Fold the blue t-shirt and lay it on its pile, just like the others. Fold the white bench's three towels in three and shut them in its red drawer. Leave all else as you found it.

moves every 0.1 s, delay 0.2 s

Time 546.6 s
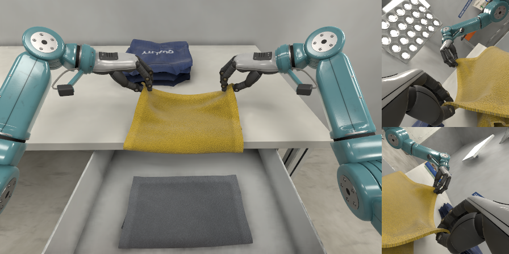C541 R526563367461587529413455519000t516542622i522556624m504555624e577568292 L467563366538587530414545478001t516459623i521442625m504443625e412566290 E500541

R501489494505501500500 L501489493505499499500
R500487492505501501500 L500487492505499499500
R500485491506501501500e508503496 L499485492506499500500
R501484490507501500500 L499484491507499500500
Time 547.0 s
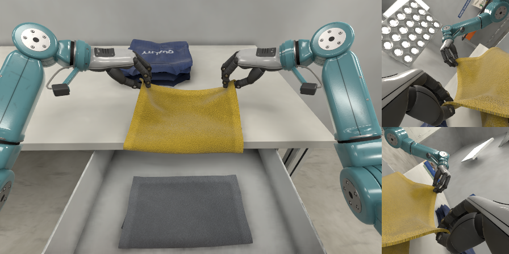C541 R526559365462586535413454518000t516542622i522556624m504555624e578570291 L467559364538585536414547480001t516459623i521442625m504443625e410568289 E500541

R501483489507501500500 L500483489507498500500
R500483489506501501500 L499483488506498499500
R501483489506501501500 L499483488506499499500
R501484489505501501500 L500485489506499499500
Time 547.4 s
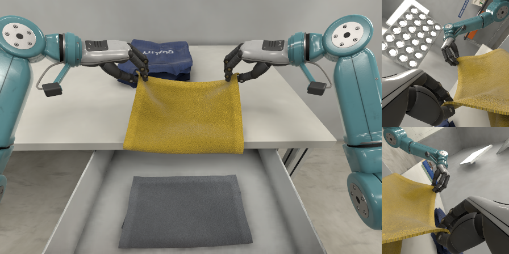C541 R526551361462581544414451515000t516542622i522556624m504555624e582572289 L466551360537581545414549483001t516459623i521442625m504443625e406569286 E500541

R500486489505501501500 L500486489505499500500
R500488490504501501500 L500487490504499500500
R500489491504501500500 L500489491504500500500
R501491493503500500500i499491497 L500491493503500499500
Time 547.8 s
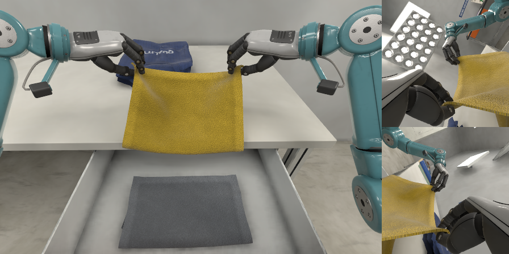C541 R526545357462577551415449513000t516542622i522556624m504556624e583572289 L466545356537577552415551485001t516459623i521442625m504443625e404569285 E500541

R500493494503500500500 L499493494502500499500
R500494495 L500494495502499500500
R500495496502500500500t500508497 L500496496502499500500
L500498498
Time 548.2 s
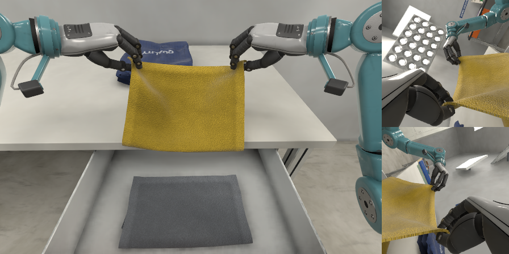C541 R526541354462574555415449511000t516542622i522556624m504555624e585572288 L466541353538574555416552487001t516459623i521442626m504443625e403569284 E500541

hold
Rm500499499
hold
hold
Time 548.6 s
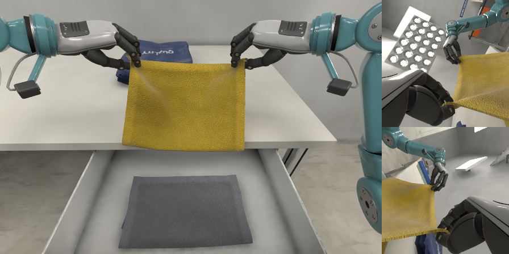C541 R526540353462574556415448510000t516542622i522556624m504555623e585572288 L466540352537573557416552487001t516459623i521442626m504443625e403569284 E500541

Rm500499500
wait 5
R500501501499501500500 L500501501
R500503502 L500502503499500500500
R500504504498501500500 L500504504498500500500
R500504504 L500504504
R500504504498500500500 L500504504498499500500
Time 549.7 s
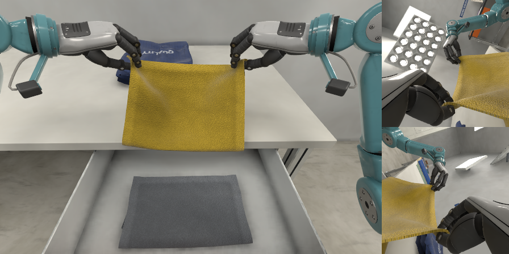C541 R526541353462574556415448511000t516541622i522556624m504555623e585572288 L466541353537574556416552487001t516459623i521442626m504443625e403569284 E500541

R500505505498500500500 L500505505498499500500
R500505506498501500500 L500505506498499500500
R500506506498501500500 L500506506497499500500
R500507507497501500500 L500507506497499500500
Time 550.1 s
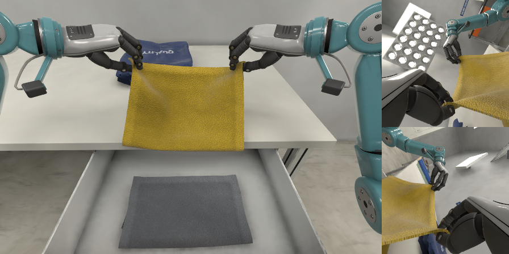C541 R526543356463576553415449514000t516541622i522556624m504555623e584572288 L466543355536576554416552484001t516459623i521442625m504443625e404569285 E500541

R500508507496501500500t501509497 L500508508497499500500
R500509508496501500500 L500509509497499500500
R500510509496501500500 L500509509496499500500
R500510510496501500500 L500510509496499500500
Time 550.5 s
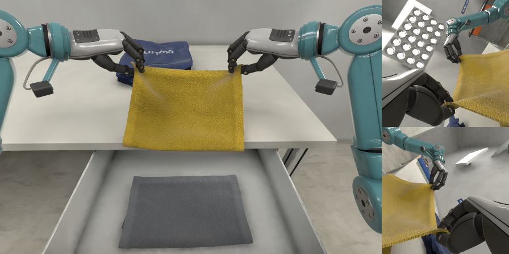C541 R526546358463578550415450517000t516542622i522556624m504555623e583572289 L466546358536578552416551481001t516459623i521442625m504443625e405569285 E500541

R500511510496501500500i499491497 L500511510496499500500
R500512510495502500500 L500512511495499500500
R500512511495502500500 L500512511494498500500
R500513512494502500500 L500513511494498500500
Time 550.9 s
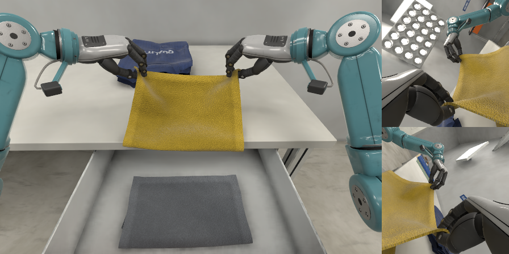C541 R526551362464581546416451521000t516542622i522556625m504555623e582572289 L466551362535581547416550477001t516459623i521442625m504443625e406569286 E500541

R499514512494502500500m500499500 L500514512494498500500
R499515512494502500500 L499515512494498500500
R500514512494502500500t501510497i499491497 L500514512494497500500
R500514511494503499500 L500514511494497501500
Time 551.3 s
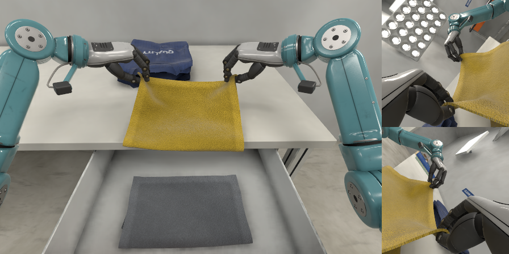C541 R526558368465585539416453529000t516541622i521555625m504555624e580570291 L466557367534585540417547469001t516459623i521442625m504443625e410568288 E500541

R500514511494503499500 L500514511494498501500
R500514511494502499500t501511496i499490496m500498499 L500515511494498501500
R500514511494502499500 L500514511494498500500
R500513510495503499500 L500513511495497501500
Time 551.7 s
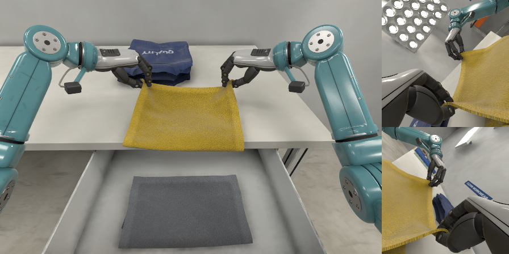C541 R526563372467589533417456535000t516542623i521555625m504555624e578569292 L466563371532588534418544463001t515459623i521442625m504443625e412567290 E500541

R500513510495503499500 L500513510495497501500
R499512509495502499500 L501511509495498501500
R499510508496502499500 L500510508496498501500
R500509507496502499500 L500510507496498501500
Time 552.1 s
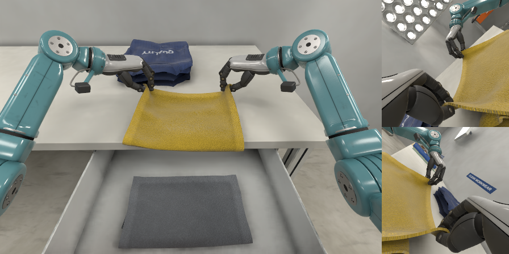C541 R526569376469591526418461541000t516542623i521555625m504554624e575566294 L466569375530591527419540457001t515459623i521442625m504443625e415565292 E500541

R500509506496502499500 L500509506496498501500
R500508505497501499500 L500507505497499501500
R500507505497501499500 L500506505497499501500
R500505505497501499500 L500506504497499501500
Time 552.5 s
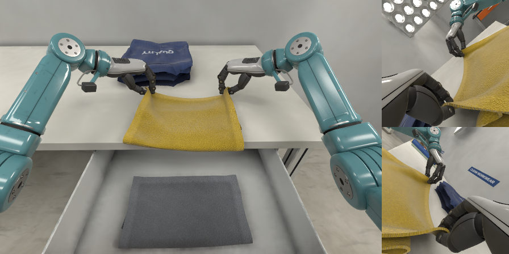C541 R526573378471593521418464546000t516542623i521555625m504554623e573563295 L466573378529593522420536453001t515459623i521442625m504443625e418563293 E500541

R500505504498501499500 L500505504498499501500
R500505503498501499500 L500504504498499501500
R500504503498501499500 L500504503498499501500
R500503503 L500504502
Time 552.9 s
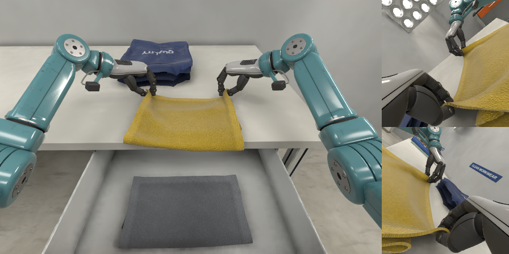C541 R526576380473595518419468548000t516542623i521555625m504554623e571561296 L466575380527594519420533450001t515459623i521443625m504443625e420560295 E500541

R500503502499501499500 L500503502499499500500
R500502501
hold
hold
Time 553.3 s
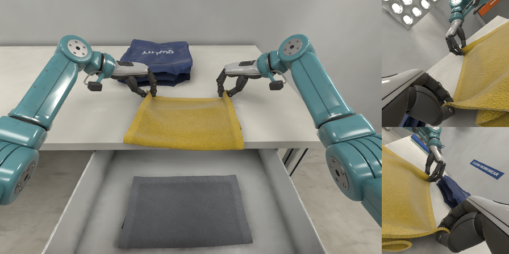C541 R526577381474595517419469550000t516542623i521555625m504554623e570559297 L466577380526595517420532449001t515459623i521443625m504443625e421560295 E500541

R502501500499500500500t501509497i499491497m500499500 L498501500499500501500t501490497i499509497m500503499
R504502499499500499500t500503499i500496499m500501501 L496502499t501497499i499505498m500500499
R505501499t500491501i500507500m500509502 L495501499499500501500t500509501i500495500m500493501
R505500499t500493501i500504500m500505501 L495501499t500507501i500498500m500497500
R504500499t500487501i500510500m500509501 L496500499t500513501i500491500m500492500
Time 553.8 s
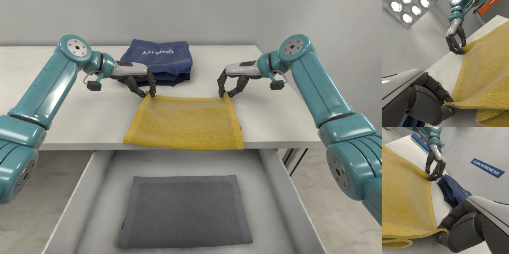C541 R528577381475596516419471550001t515540623i521556625m504557625e570559297 L464577380525595516420530448004t515460623i521442625m504441625e421559295 E500541

R504500498t500495501i500503500m500502500 L496500498t500505501i500497500m500498500
R504499498t500492500i500507500m500506500 L495500498t500508500i500493500m500493500
R504499499t500498500i500502500m500502500 L495499499t500502500i500498500m500498500
R505500499t500493500i500507500m500507500 L496499499t500507500i500493500m500493500
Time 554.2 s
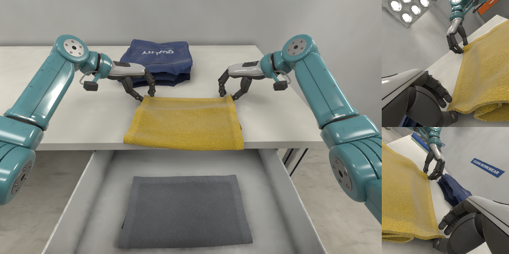C541 R529577380475596516419470550019t515530624i521564625m504564625e572560296 L462577379525595516420530448020t515471624i521436625m504435625e420560295 E500541

R505500499t500498500i500502500m500502500 L496499499t500502500i500498500m500498500
R505499499t500493500i500507500m500507500 L496500498t500507500i500493500m500493500
R504499499t500498500i500502500m500502500 L496500498t500502500i500498500m500498500
R504500498t500493500i500507500m500507500 L495500499t500508500i500493500m500493500
